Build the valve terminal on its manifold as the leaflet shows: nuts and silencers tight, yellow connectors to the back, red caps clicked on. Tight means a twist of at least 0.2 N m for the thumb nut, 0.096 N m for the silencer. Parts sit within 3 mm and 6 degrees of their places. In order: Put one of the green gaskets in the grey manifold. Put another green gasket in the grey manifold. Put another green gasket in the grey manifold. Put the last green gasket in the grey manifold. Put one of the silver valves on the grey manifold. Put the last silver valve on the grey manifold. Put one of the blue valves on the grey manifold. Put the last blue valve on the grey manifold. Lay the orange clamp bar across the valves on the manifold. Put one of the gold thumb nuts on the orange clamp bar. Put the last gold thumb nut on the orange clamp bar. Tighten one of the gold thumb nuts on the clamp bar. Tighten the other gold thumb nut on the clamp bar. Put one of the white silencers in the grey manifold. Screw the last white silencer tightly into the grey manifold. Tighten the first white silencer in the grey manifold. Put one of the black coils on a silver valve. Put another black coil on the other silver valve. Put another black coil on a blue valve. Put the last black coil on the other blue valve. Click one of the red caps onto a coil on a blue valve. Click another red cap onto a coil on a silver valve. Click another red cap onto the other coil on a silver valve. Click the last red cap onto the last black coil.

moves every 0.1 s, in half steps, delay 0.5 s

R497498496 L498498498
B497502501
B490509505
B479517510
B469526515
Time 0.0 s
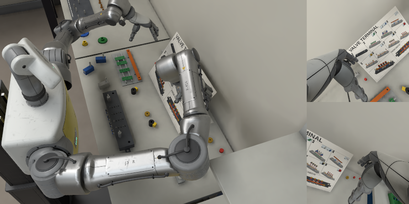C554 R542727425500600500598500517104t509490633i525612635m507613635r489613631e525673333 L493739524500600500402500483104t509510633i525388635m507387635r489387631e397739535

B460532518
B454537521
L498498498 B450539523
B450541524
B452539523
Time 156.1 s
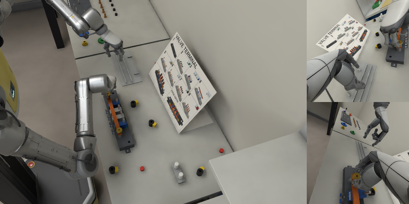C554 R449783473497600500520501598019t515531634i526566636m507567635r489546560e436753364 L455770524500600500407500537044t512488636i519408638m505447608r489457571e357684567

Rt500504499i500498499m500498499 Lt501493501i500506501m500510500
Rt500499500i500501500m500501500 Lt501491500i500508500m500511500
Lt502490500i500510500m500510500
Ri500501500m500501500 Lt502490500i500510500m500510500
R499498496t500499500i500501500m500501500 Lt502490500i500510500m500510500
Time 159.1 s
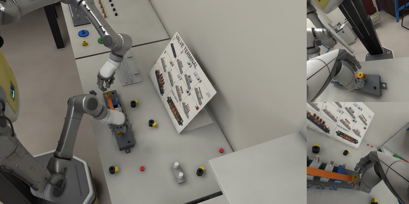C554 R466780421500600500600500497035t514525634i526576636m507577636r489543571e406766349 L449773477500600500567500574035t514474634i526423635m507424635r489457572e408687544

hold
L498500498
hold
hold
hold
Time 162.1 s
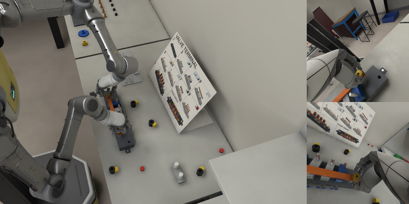C554 R466782421500600500600500497035t514525634i526576636m507577636r489543571e405766348 L449783473501600500600499494017t516466633i525433635m506432634r489456564e425693524

Lt501476491i498510497
R499498496t500502500i500498500m500498500 Lt501481494i499508498m500508497
R511498480t500504499i500497499m500498499 Lt500493498i500503499m500503499
R522498472t501509499i499495499m500496499r500500498 L496496499t500501500i500500499m500499500
R520498509t500501500i499500500m500499500r500500501 Li499499500
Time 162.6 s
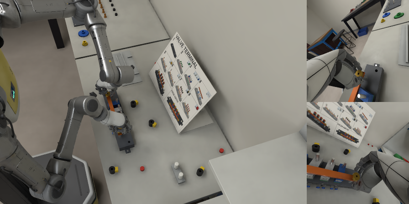C554 R466782421500600500600500497035t514525634i526576636m507577636r489543571e405766348 L449783473500600500592500461018t516467633i525433635m506432634r489454561e428691521

R506498552t500501500i500502500r500500501e526498549 Lt500500499m500499500
R475498561e508502549 Li500499500m500499500
R451498538t502509499e484506527 L499498504500498500500t500502500i500498500m500497500
R458498492t501503500e476504492 L498496500500482500500t500503500i500497500
R481498454e484500462 L496496499500460498500i500498500
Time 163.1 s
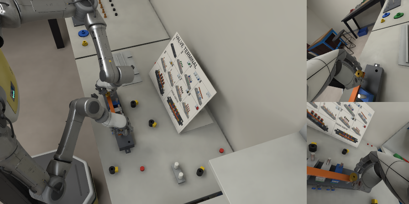C554 R468782418500600500600500497031t515526634i526572635m507574635r489543571e405765346 L449783473500600500592500461020t516468634i526432635m506432635r489453560e428691520

R494500434t500499500 L497496496500432498500r500501501
R496500436m499491498 L498496498500412500500i500499500m500499500r500502505
R518500463i498494500m499492498 L498496500500402500500t500501501m501498501r500501506
R544500499i498491499m500499499 L496498501500404500500r500501506e454506556
R541500542i500497500m500501500 L498498502498420500500r500501505
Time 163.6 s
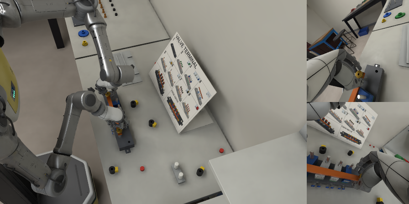C554 R463782425501600500600499497033t515528634i526574635m508580637r489543571e404766349 L449782473500600500595500469027t515471633i525428635m506428635r489453560e427691522

R514500567 L496498503498440500500i500499500r500501504
R475498563i500501500e508504553 L477500506498466500500r500501503
R451496534t502509499i500501500e488506526 L464498506498488498500
R458498490t501503500e480504489 L486498478
R482498452t500501500 L525496452
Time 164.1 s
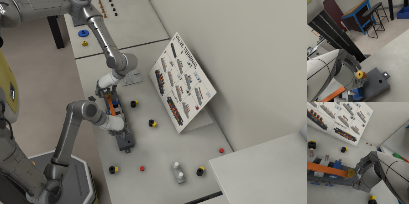C554 R469782417500600500600500497030t515527634i525573635m507573635r489543571e406765346 L449782473500600502589499545030t515473634i525427635m507426635r489455568e417693534

R495500432 L555498463t501494500e541506453
R497502430m498491498 L558498495t502491499
R520502460m499491498 L523496529t500497500
R543500501i498491499m500498500 L479496544t500501500
R539498544i500498499m500501500 L460500557
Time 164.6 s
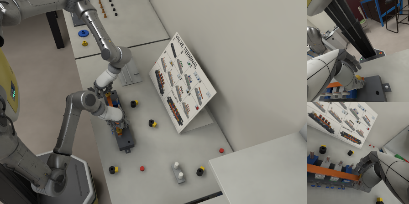C554 R463782425501600500600499498033t515528634i525574635m508580637r489543571e404766349 L446782472501600500578499562037t514480635i526426635m507426636r489457571e414694537

R513498571e536498561 L462500555t500501500i501506500
R476498565i500501500m500501500 L460502516i500504500e481492521
R453498536t501508499 L463502469i500501500m500507498
R460498488 L492498436m500502499
R482498450t500501500 L528496433
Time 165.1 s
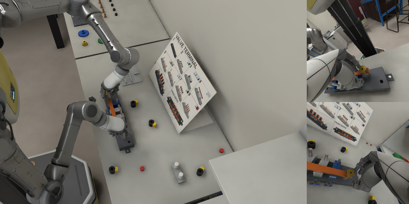C554 R469782416500600501600500497029t515528634i525573635m507573635r489543571e406765346 L451782474500600500578500562033t515472634i525421636m507425636r489457571e413693538

R495500432t500499500 L555496461m500499500
R497502432t500499500m498491498 L556498497t501493499
R518500461m499491498e512494474 L523496529e502494500
R542498499i499492499m500498500e539492506 L480498544t500499500e482488525
R541498544m500501500e545494544 L460500557
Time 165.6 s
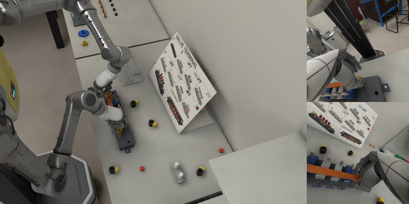C554 R463782425501600500600499498033t515528634i525574635m508580636r489543571e404766349 L446782472501600501578499562036t514479635i526426635m507427635r489457571e414694537

R515500571i500499500e530498564 L462500555i500506499
R474498565i500501500e504504554 L460500516i500504499
R451498536t502509499e482508529 L463502471i500501500m500507499
R460498488t501503500e476506490 L490500439m500502500
R482498450e482500462 L528496435i500499500
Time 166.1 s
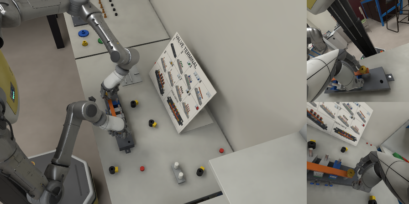C554 R469782416500600501600500497030t515527634i526574635m506573635r489543571e407765346 L451782474500600500578500562033t515472634i526421636m507425635r489457571e414693538

R495500430e483496446 L554496459
R497502432m499491498e486496448 L556498497t501493499
R518502463m500492498e508494476 L521496529t500498499
R543500501i498492499m500498500e534492511 L480496544
R539498544m500501501e543494544 L462500555t500501500
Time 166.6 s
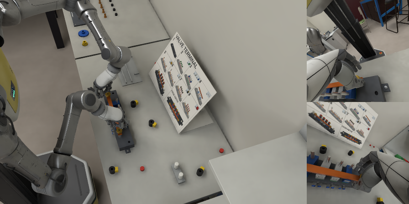C554 R463782426501600500600499497032t515528634i526574635m507577636r489543571e405766352 L445782474500600501578499562033t514475635i526427635m507426635r489457571e412693539

R515498569i500499500e532498564 L462500555i500506499
R476498565i500501500m500501500e504504554 L460502518i500505500
R453498536t501508499 L463502471i500501500m500507498
R460498488 L490500439m500502499
R482498450t500501500 L528496433i500499500
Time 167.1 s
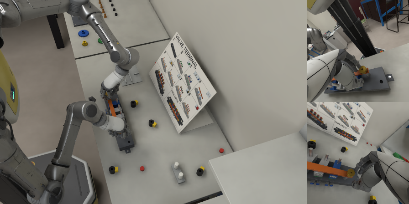C554 R467783416500600501600500497030t515528634i526574635m507573635r489543571e405765343 L452782473500600500578500562032t515472634i525421636m507426635r489457571e415693536

R495500432t500499500 L554496459m500499500
R495502432t500499500m498491498 L556498497t501493499
R518500461m499492498e512492474 L521496531
R543498501i499492499m500498500e539490506 L479496544t500499500
R541498544m500501500e547494543 L460500557
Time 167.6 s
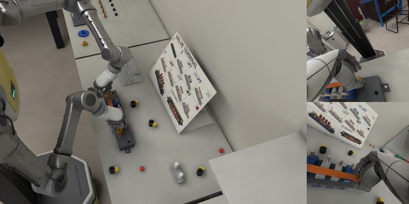C554 R463782426501600500600499497031t515528634i525574635m507577636r489543571e405766351 L445783474500600501578499562033t514476634i526427635m507427635r489457571e412693539

R515500571i500499500e530500564 L462500555i500506499
R476498565i500501500e502504554 L460502516i500505499
R451498536t502509499e480506529 L463502471i500501500m500507499
R458498488t501503499e476506490 L492500438m500502500e526506472
R482498450t500501500e482502462 L528496433i500499500e543508453
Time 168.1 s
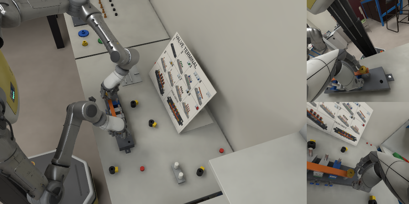C554 R469783416500600501600500497030t515527634i525574635m506573635r489543571e408765346 L451782474500600500578500562033t515472634i526421636m507425635r489457571e413694538

R497500430e485498446 L554494459e541508453
R497502430m499491498e486496448 L556498497t501493499e525506468
R518500461m500492498e508492474 L521496529t500498500
R543498501i499492499m500498500e534492509 L479498544
R539498544m500501500e544494546 L460500557t500501500
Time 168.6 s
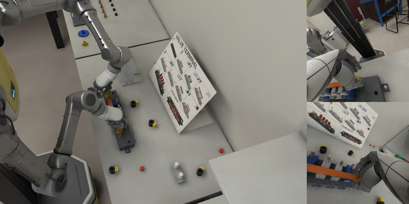C554 R462782426501600500600499498033t515528634i525574635m508580637r489543571e405766349 L446783472501600501578499562036t514478635i526426635m507426635r489457571e414694537

R515500571i500499500e532500564 L462500555i500506499
R476498565i500501500e504504554 L460500516i500504500
R453498536t501508499 L463502471i500501500m500507498
R460498488 L490500439m500502499
R482498450t500501500 L528498435i500499500
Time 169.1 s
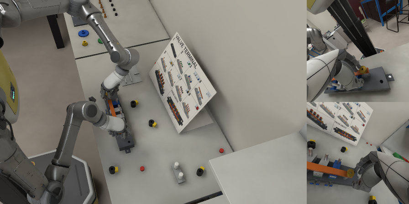C554 R469783416500600501600500497030t515527634i526574635m507573635r489543571e408765345 L451782474500600500578500562033t515472634i526421636m507426635r489457571e413693538

R495500430t500499500 L555496461m500499500
R497502432t500499500m498491498 L556496497t501493499
R518500463m499492499e512492474 L521496529
R544498495i498492499m500498500e539490502 L482498539t500499500
R538498508m500501500 L473500535
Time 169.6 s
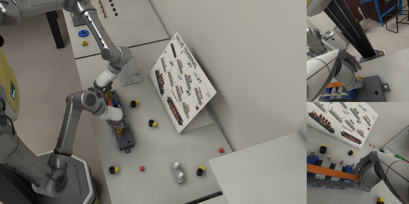C554 R463783426500600500600500497031t515528634i526574635m507576635r489543571e405766351 L445783474500600501578499562033t514476634i526427635m507427635r489457571e412694539

R515498506i500499500 Li500507499
R502498502i500501500 Li500507499m500501500
Li500507499m500504500
Li499508499m500505500
R499500520 L493500517e497492507
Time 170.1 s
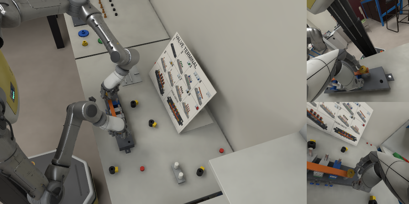C554 R467783415500600501600500497030t515527634i526574635m507573635r489543571e406765342 L453782472500600500578500562033t515472634i525420636m507426635r489457571e415695536

R500500555 L480500538i498508498m500505499
R482498568 L466500528i499507498m501507498
R456496553t502509499 L458502490i500501500m501510497
R453498511e481504505 L478500453i501496501m500507498
R474498466t500502500e485500470 L514498431m500499500
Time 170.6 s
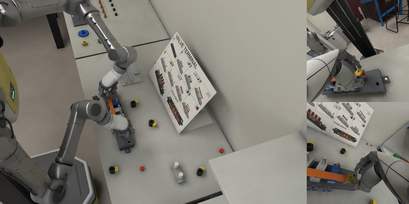C554 R470783416500600500600500497031t515527634i525574635m507574635r489543571e407764343 L451782474500600500578500562033t515473634i527423636m506423636r489457571e414694537

R492498436e488496449 L547496448m500497501
R494502424t500499500m499494499 L562498480i500499500m500496501
R508500448m499490498 L537496518
R536500484i498491499 L492496540
R545498529m500499500 L464498552e473488535
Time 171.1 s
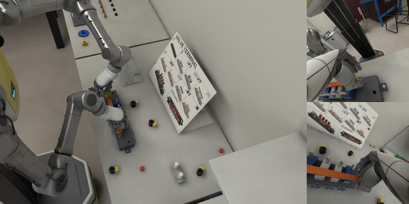C554 R463783426501600500600499497032t515528634i525574635m507577636r489543571e406766350 L445783474500600501578499562030t514475634i526428635m507430634r489457571e413694538

R526498565i500499500m500501500 L461502561
R492498568 L461502534i500506499
R459498549t501508499e494506539 L458502488m500507498
R453500507e482506503 L478498449i500500501m500504499
R474498464t500501500e483502470 L515496431i500499500m500501500
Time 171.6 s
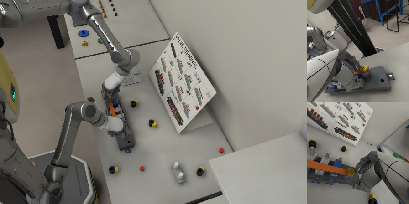C554 R466783415500600501600500497030t515527634i525575635m507573635r489543571e405765342 L453782471500600500578500562033t515473634i525422636m507426635r489457571e416695535

R492498436e484498452 L547496450
R494500426e483496442 L560498481
R508500446m498490498 L537498518
R536500482 L494496539
R545498527i499495499m500499500 L465498550i500501500
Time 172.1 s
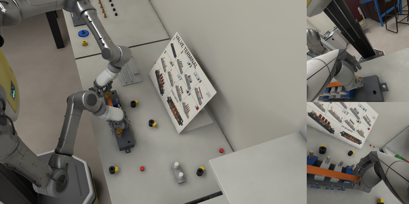C554 R463783426501600500600499498032t515527634i525573635m508577636r489543571e406766350 L445783473500600501578499562034t514476635i526426636m507426635r489457571e413694538

R526498565i500499500m501501500 L461500561i500505500e466488540
R490498568 L461502534i500507499e476490528
R457498551t501508499i500501500 L458502490i500502500
R453500507t501505499i500501500 L478500449m500505499
R474498464t500501500e485500468 L514496431i500499500m500501500
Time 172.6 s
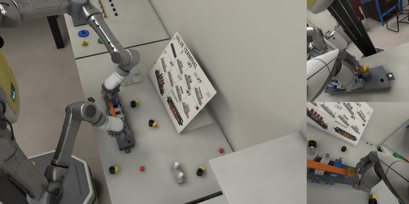C554 R468783415500600501600500497030t515527634i525574635m506573635r489543571e407765344 L452782473500600500578500562033t515473634i525420636m507426635r489457571e414694537

R492498436e490494447 L545496450
R496502426e485494442 L560498481m500499500
R499502458i500499500m498490498e496496472 L537498518t501496500
R514500512i498491499 L494498539t500499500
R520496537498494500500i499493499m499500500 L466498552
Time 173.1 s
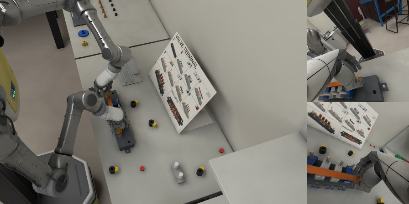C554 R463783426501600500600499497032t515528634i525574635m508577636r489543571e406766350 L445783473500600501578499562033t514476635i526427635m507427635r489457571e413694538

R512496526498482500500i500494499m500501500 L459500563
R504496510500452500500i500498499 L461500534i500507499
R500496498500412500500i500501500e554456394 L459500486i500502500m501508498e491496509
R499496494502388500500 L479500445m500504499e516502483
R501496492502380502500i500502501 L515498429i500499500m500501500e538510458
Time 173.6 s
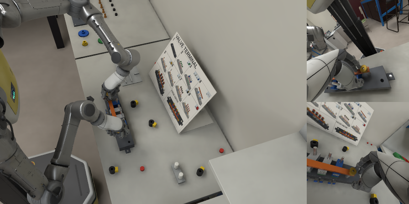C554 R464783417500600501600500497032t515527634i526577636m507573635r489543571e405765344 L454782471500600500578500562032t515472634i525422636m507426635r489457571e416695535

R499496494502394502500 L547498452
R499494496504418501500 L559498487m500499500
R497494496504450501500 L536498525t501496499
R498494498502478502500 L492498542t500499500
L463498550
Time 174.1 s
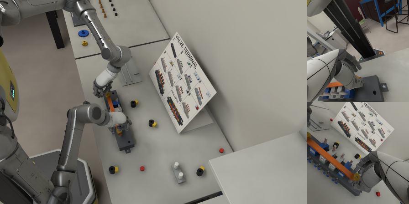C554 R466783421501600498580500559030t515527634i525573635m507574635r489543571e422752322 L445783473500600501578499562035t514478635i526427635m507427635r489457571e413694538

L459500559i501506499e468486539
L474500530i500508499e485492519
R500500502 L493500481i500502500m500507499e509502491
L503498457500494500500m500506499
L504496471500482500500i500499500m500505499
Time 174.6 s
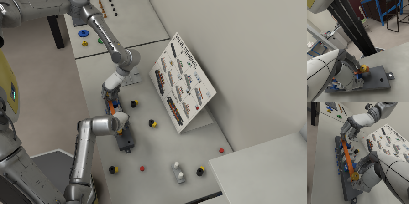C554 R466782420501600500541500591031t515527634i525574636m507574635r489543571e433740313 L454783472500600500578500562033t515472634i525421636m507426635r489457571e416695535

L499496492500450500500i500499500m500501500
L494496501500412500500m500499500e444496553
L493496505500392498500
L495496505500388498500
L496496501498398498500
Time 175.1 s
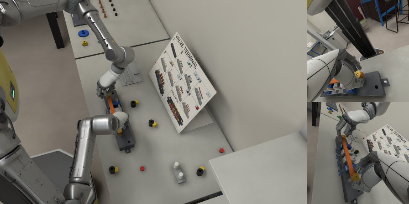C554 R466782421500600500541500591031t515527634i525574636m507574635r489543571e433740313 L449783473500600500576500565030t515473634i526427635m507427635r489457571e413694539

L495496497496416499500
L495496497495442497500
L495498497497472496500
hold
hold
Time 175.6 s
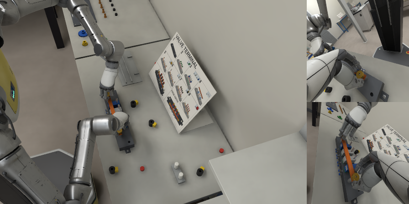C554 R466782421500600500541500591031t515527634i525574636m507574635r489543571e433740313 L449782473499600502506498600030t515472634i526426635m507426635r489457571e396692552

hold
Rt501503500i500496500m500498500 Lt501496500i500503500m500503500
Rt501505500i500494500m500496500 Lt501495500i500504500m500505500
Rt501505500i500494500m500496500 L498498500t501495500i500504500m500505500
Rt501504500i500494499m500496500 Lt500500499i500505500m500505500
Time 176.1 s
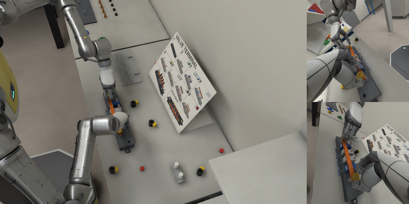C554 R466782421500600500541500591031t515527634i525574636m507574635r489543571e433740313 L449782473500600500472500596030t515472634i526426635m507426635r489457571e389695555

Rt500499500i500498500m500496501 Lt500501500i500505500m500505500
Rm500496501 Li500505500m500500499
Rt501515496i499492498m500495498r500500499 Lt500499500i499500500m500502499
Rt503532489i498484494m499487493r500500497 Lt501484496i498507498m499508497r500500499
Rt504538484i497480492m499483491 Lt503471490i498513495m499515494r500500497
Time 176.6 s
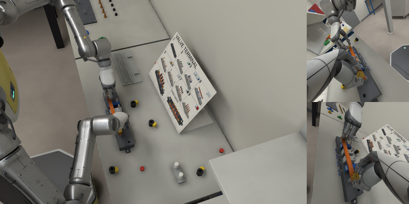C554 R466782421500600500541500591022t515531634i526569636m507570635r489543571e433740313 L449782473500600500472500596022t515469635i526430635m507431635r489457571e389695555

Rt503532487i497483494m499486493r500500497 Lt503470488i498515494m499516493
Rt502523490i497489496m500488494r500500497 Lt502476491i498512495m499513494r500500497
R498506500500502500500t502524489i497488495m500487494r500500497 L498504500500504500500t501480492r500500497
R498506498500506500500t502525489r500500497 L498504500500506500500t502479491m499513494r500500497
Rt502526488i497487495m499487494r500501497 L498504500500506500500t502478490i498510496r500500497
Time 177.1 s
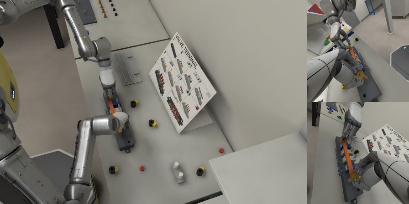C554 R466782421500600500541500591017t516533634i526566636m507567635r489543570e433740313 L449782473500600500472500596019t515468634i525434636m507433635r489457571e389695555

R496506501500506502500t503527487m499486493 L498504500500506500500t502477489m500514493r500499497
R496506501498508500500t503528486i497486494r500501498 L498504500500506500500t502476489i498511496
R498506498498510500500t503529486i497485494m500485493r500501498 L498506502502508500500t502475489m500515493r500499499
R498508498500514500500t503530485r500501499 L498506502502514500500t502474488i498512495r500498499
R498510498500524500500t503531484m499484492r500501499 L498510502502522500500t503473487m499516492
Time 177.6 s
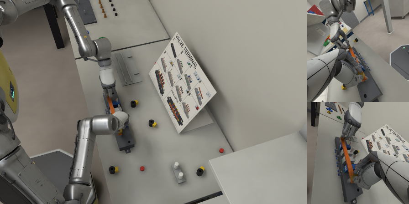C554 R466781421501600500542499591007t517541633i526562634m507566635r489544565e433741313 L449781473500600500475500597008t517461632i525438634m506435635r489457565e390694555

R496512499498536500500t504532483i497484493 L498512502502536500500t503472487r500499499
R496514501498554502500t504533483m499483491 L498514502502554502500t503471486i497513495
R498516500498576502500t504533482i497483492 L498514502502576502500t503470485i497513494m500517491
R496518501498594502500t504534481m500483491 L500516502500592502500t503469484i497514494r500500499
R496518501498600500500t504535481i497482492r500501499 L500516502500598502500t503468484m500518491e568516441
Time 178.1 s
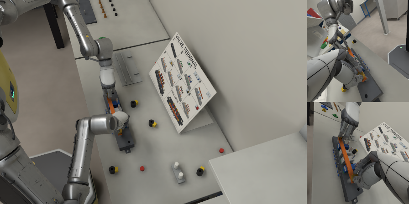C554 R466781421500600501550499587007t517540633i525562634m507566635r489545562e430744315 L449781473501600500483500599008t517461632i526439634m507435635r489454562e393692554

R496518501498592502500t504535481 L500516502500590500500t504467483i497515493m499519490e567510439
R496518503500574502500t504535481 L500516502500574500500t504466482
R497516505498552502500t504535481i494484493 L500516502500552500500t504466482
R499516504498526500500t504535481 Lt504466482r500499499
R498516502498510500500t504534481 Lt504466482i498516493
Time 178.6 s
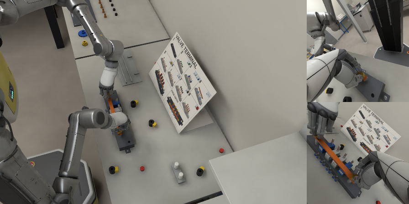C554 R466781421500600501586499551007t517540633i525562634m506565634r489546561e417757328 L449781473501600500534499594008t517461632i525439634m507435635r489454561e403692547

Rt504534481 L500514500502506500500t504466482
Rt504534481 Lt504466482
Rt504534481 L500514500500506500500t504466482
Rt504534481 Lt504466482
Rt504534481 Lt504466482
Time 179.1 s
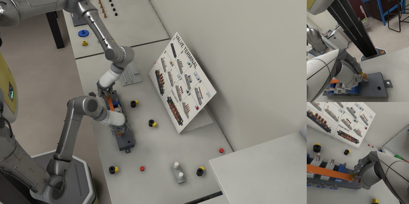C554 R466781421501600501600499499006t517541632i528560634m506566635r489547560e407765347 L448781473500600500577500564009t517461632i524438634m507434635r489454561e414692538

R498514502t503531484i494486494m500483491 L500512500t503469485i497513495m498518491r500501501
R500508502t501517493i496495497m500492496r500498504e504498501 L500506500t501483493i498504498m499509495r500502504
R500504500t498495501i497508501m501503500r500497508 L500502500t498504500i500492501m500497499r500503507
R500500500t497486502i499513501m501507500r500497510 L500498500t498512502i501487502m501491501r500501506
R498498500t497485502i500514502m501509501r500499506 L500496498t497514502i500486502m501491501r500501506
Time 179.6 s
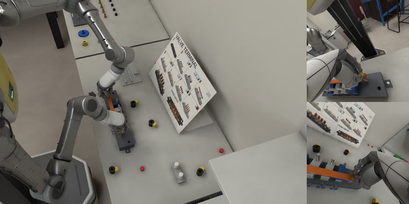C554 R466781421501600501600499498006t517541632i528560634m506567635r489547560e407765347 L449781473500600500577500564008t517461632i526439633m507434635r489453560e414692538

Rt497484502i499509501m500505501r500500503 L498496498t497515503i500492502r500501505
R496496499i499502501 L495494497t499505501i500499500m500498500
R498494498t500499500i499499500 L496494499t500499500
R498494498t500503500 L498496498m500501500
hold
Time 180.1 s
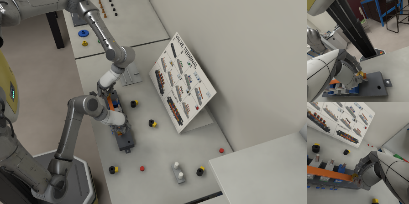C554 R466781421500600500600500498018t516536633i526570635m507571635r489543570e407765347 L449781473500600500578500562021t516467633i526429635m506429635r489456567e414692538

hold
hold
R498492500t500499500i500501500m500501500
R498484500t500498500i500503500m500502500 L498498498
R500478498m500502500
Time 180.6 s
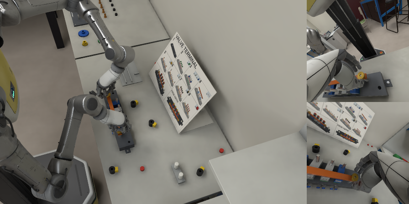C554 R466780421500600500600500497031t515527634i525574635m507574635r489544571e407765348 L449780473500600500579500562031t515473634i526426635m507426635r489457571e414691538

R498474498
R498476498
R498482500
hold
hold
hold
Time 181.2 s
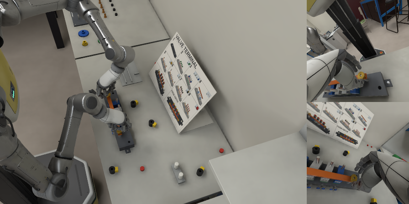C554 R466777421500600500600500497035t514525634i525577635m507576635r489544571e408765349 L449780473500600500579500562031t515473634i526426635m507426635r489457571e414691538

Re530490483
Re568472459
R500498498e597454446
Re605442447
Re604432453
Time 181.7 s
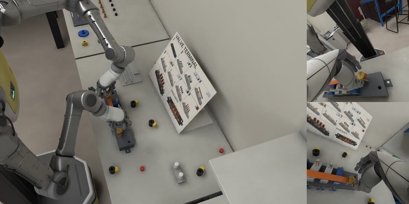C554 R466774421500600500600500497036t514525634i525577635m507576635r489544571e409765350 L449780473500600500579500562031t515473634i526426635m507426635r489457571e414691538

Re601426462
Re599420470
Re594416479
R498498498e567436488
Re532468495
